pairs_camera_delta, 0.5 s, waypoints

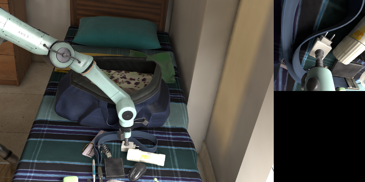R -47 247 1572, 0 83 56, 59 45 -67, 0. Camera 1089, 8 -84 -54

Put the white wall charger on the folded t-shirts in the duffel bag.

position x=+13 y=-152 z=-97 rotation rx=+3.7 ry=+7.3 rz=-19.7
